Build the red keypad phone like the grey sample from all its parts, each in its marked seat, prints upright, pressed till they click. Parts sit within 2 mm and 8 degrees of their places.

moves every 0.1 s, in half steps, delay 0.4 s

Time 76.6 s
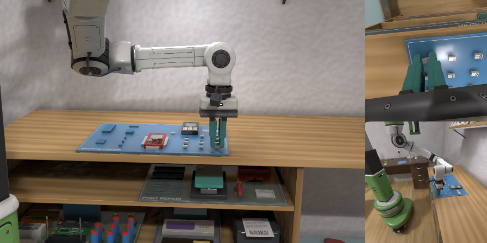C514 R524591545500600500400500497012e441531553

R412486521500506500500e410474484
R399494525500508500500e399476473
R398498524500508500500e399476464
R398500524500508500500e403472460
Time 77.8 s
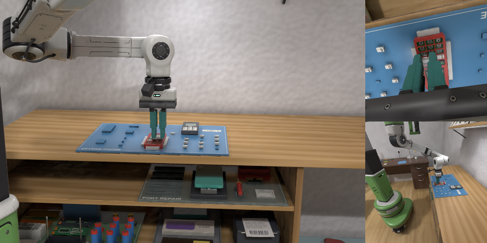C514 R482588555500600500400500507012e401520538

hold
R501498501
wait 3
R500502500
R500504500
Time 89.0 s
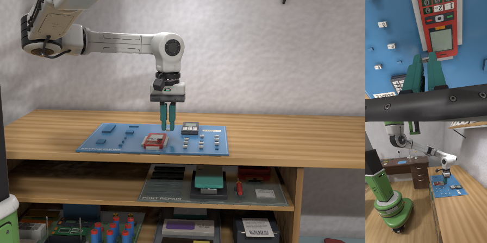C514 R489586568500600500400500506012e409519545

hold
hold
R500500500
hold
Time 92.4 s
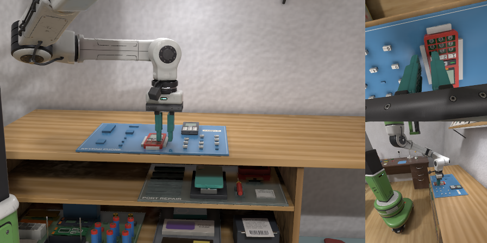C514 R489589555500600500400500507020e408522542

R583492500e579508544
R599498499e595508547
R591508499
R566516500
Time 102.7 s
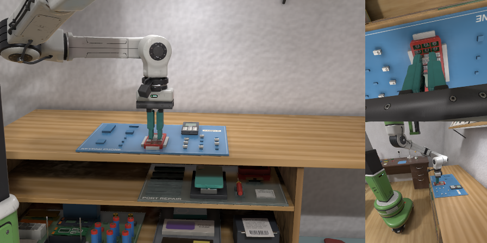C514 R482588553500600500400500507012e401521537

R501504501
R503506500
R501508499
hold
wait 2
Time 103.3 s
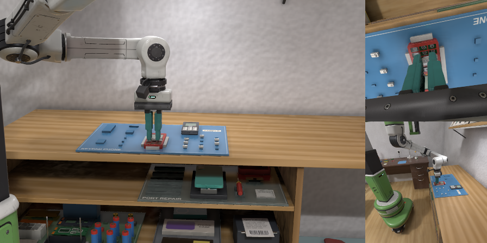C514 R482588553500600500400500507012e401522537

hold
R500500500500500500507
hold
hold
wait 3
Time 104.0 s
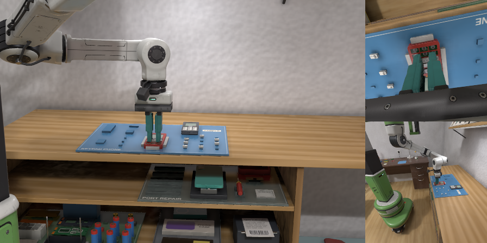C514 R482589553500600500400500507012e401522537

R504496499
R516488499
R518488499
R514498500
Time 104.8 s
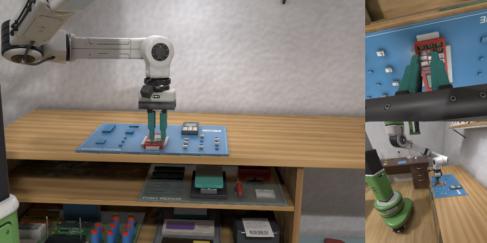C514 R485588553500600500400500507019e404522539

hold
hold
R500498500500500500500e500492506
R504486499
R518482493500502500500
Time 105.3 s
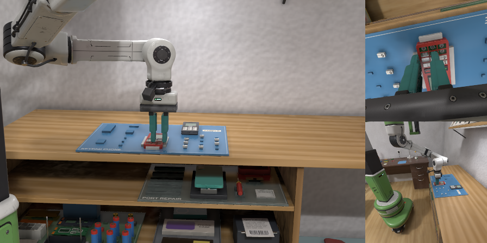C514 R485589553500600500400500507019e404523539

R538486485500506500500
R560492478500508500500
R570496474500510500500
R563506478500508500500
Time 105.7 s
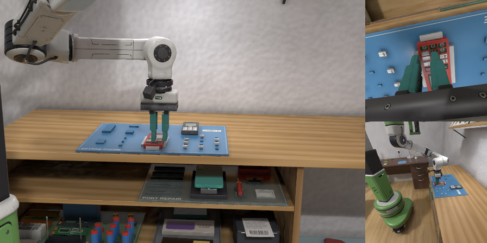C514 R487587553499600500400499507019e405522541

R546518484500506500500
R524520490
R507520496
R500512500
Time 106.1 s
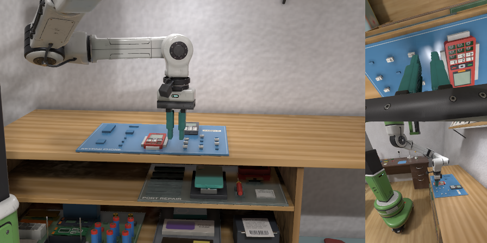C514 R500587548499600500401499513019e417525547

hold
hold
hold
R500500500500500500497
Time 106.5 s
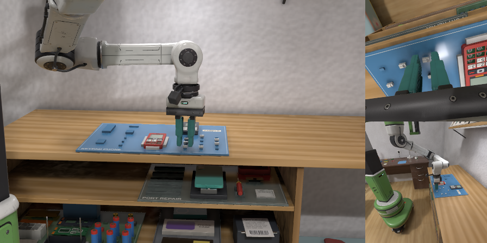C514 R503591547499600500401499515019e420528547

R500500500500500500496e497494503
hold
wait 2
R500498500500500500497
hold
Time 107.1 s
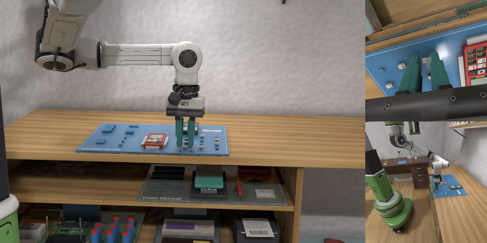C514 R503591547499600500401499515019e420527547

R500500500500500500497
hold
hold
hold
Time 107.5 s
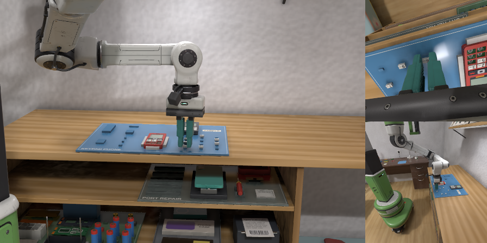C514 R503591547499600500401499515012e420527547

hold
R487484504500498500500
R470470509500496500500
R446474519500494500500
R427488526500490500500
R432502524500490500500e437482467
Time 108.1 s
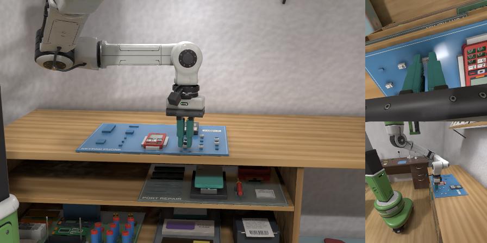C514 R502590547499600500401499514012e419526547

R447508518500494500500
R473508509
R491504503500498500500
R500500500
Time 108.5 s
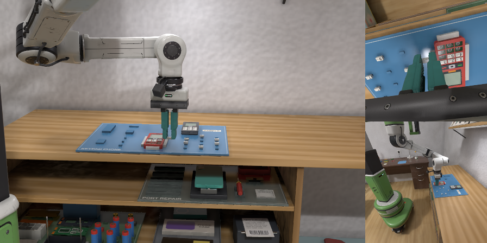C514 R489587552500600500400500508012e407522542

hold
hold
R500502500
R500504500
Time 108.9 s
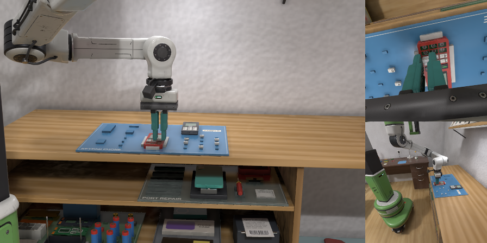C514 R485588553500600500400500507012e404522540

R500506500
R500506500
R500504500
hold
hold
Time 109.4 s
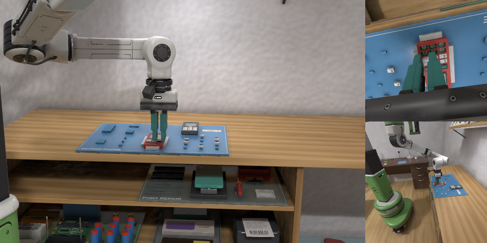C514 R485588553500600500400500507012e404522539

R500500500500500500508
hold
hold
hold
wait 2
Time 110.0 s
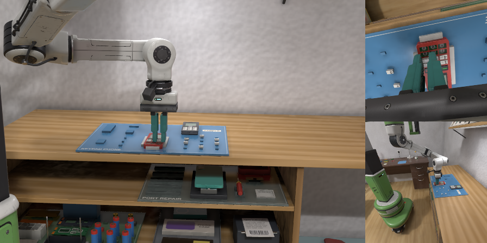C514 R485589553500600500400500507012e404522539

R501498499
R510492499
R518486499
R517492497
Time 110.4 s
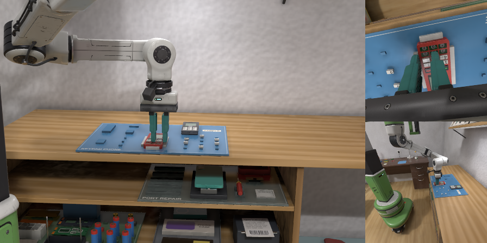C514 R485589553500600500400500507020e404523539

R510504499
R504514499
R503516500
R500512500
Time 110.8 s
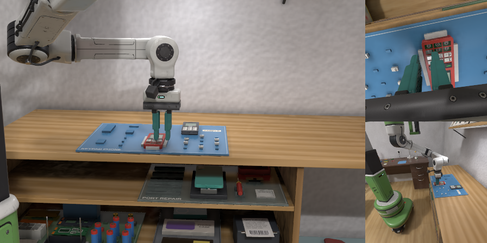C514 R488587553500600500400500507020e407523541

hold
hold
R500498500
R506486500
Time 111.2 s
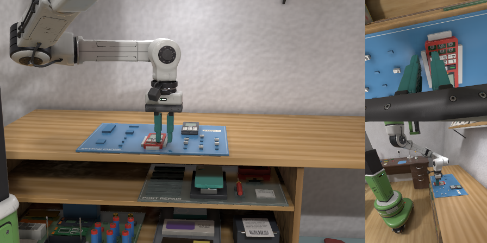C514 R489589553500600500400500507020e407524541

R527482502
R554486501500498500500e549502533
R582492504500496500500e576508544
R599496504500494500500e594514545
R607498504500494500500e604516541
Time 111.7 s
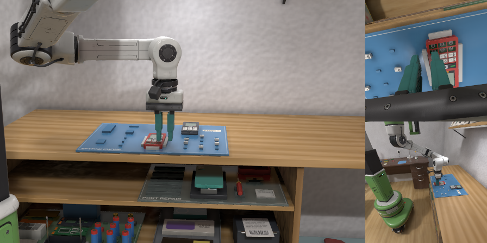C514 R491587553500600500400500507020e409523542

R605500504500494500500e601512533
R586508503501494499500e583510520
R562516501501496499500e559510509
R533520502
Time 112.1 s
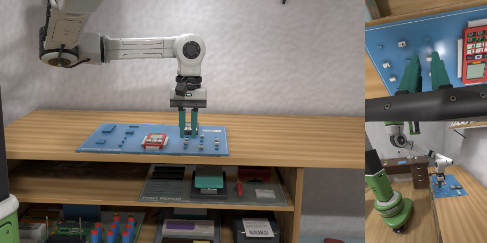C514 R510586554499600500400499503020e428526552

R510520502
R500512500
R500504500
hold
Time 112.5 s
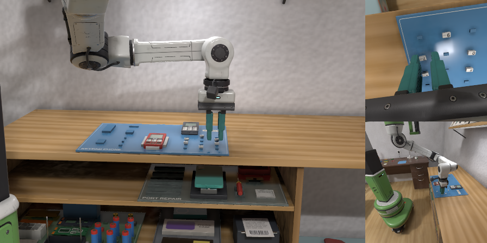C514 R524589554499600500400499500020e442528554

hold
hold
hold
R500498500500500500497
R500498500500500500496
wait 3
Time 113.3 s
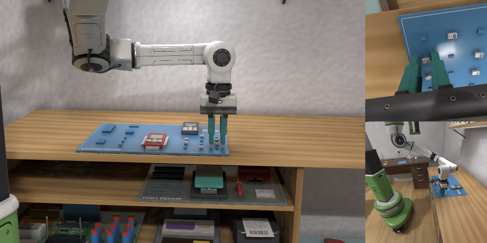C514 R524591554500600500400500500020e442529554

R500500500500500500497
hold
R500500500500500500497
hold
hold
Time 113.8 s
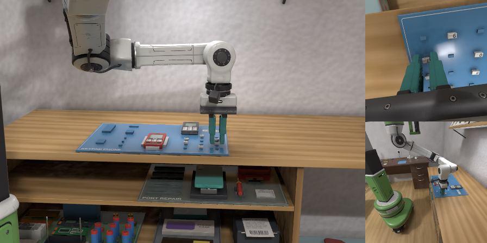C514 R524591554500600500400500500013e442529554

R487484498
R470472495
R443474496500502500500
R422488495500504500500e422488483
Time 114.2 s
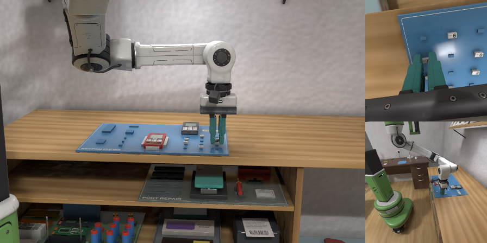C514 R524591555500600500400500500012e442529554

R411494494500504500500e413486476
R410498493499504501500e411488469
R410500493499504501500e414488463
R410500493499504501500e414484458
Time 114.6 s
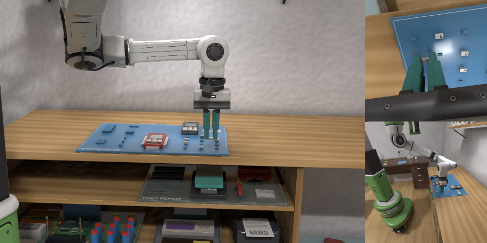C514 R516586554500600500400500501012e431527552

R410498493500504500500e416480453
R414500492500504500500e420478452
R429506493
R449510496499502501500
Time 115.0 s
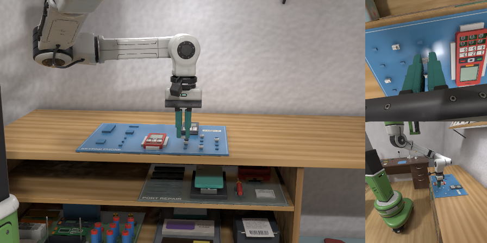C514 R494586552500600500400500505012e412524544

R473508498
hold
hold
hold
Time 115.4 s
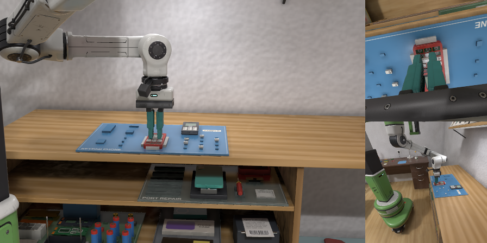C514 R480587551500600500400500507012e398520535

R499500501
R499504501
R499506501
R500508500
hold
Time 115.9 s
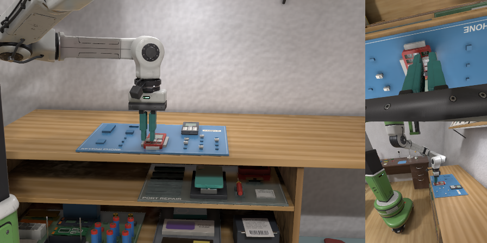C514 R478588551500600500400500507012e397520534

hold
hold
R500500500500500500508
hold
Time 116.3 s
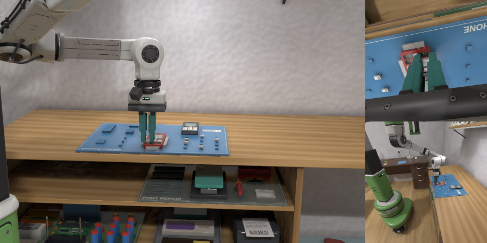C514 R478589551500600500400500507012e398521534

hold
hold
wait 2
R503498500
R510492499
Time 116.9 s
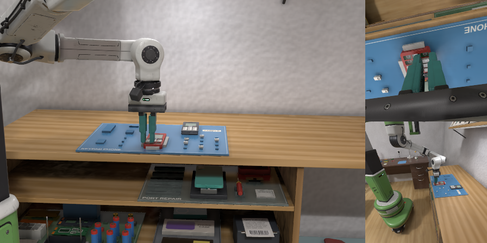C514 R478589551500600500400500507020e397521534

R518486499
R518492499
R511504497
R504514499
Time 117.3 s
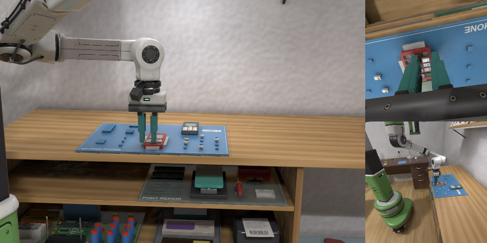C514 R479588551500600500400500507020e398521535

R501516499
R500512500
hold
hold
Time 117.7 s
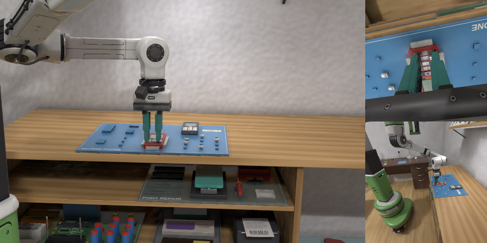C514 R481589551500600500400500507020e400522536

R500498500
R503488503
R520482512
R538484525
R559492538e554498545
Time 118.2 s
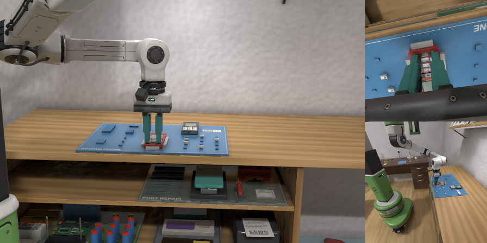C514 R481589551500600500400500507020e400522536

R570496546500502500500e569498551
R577498551e576500549
R577498551e577502545
R577498551e577500539
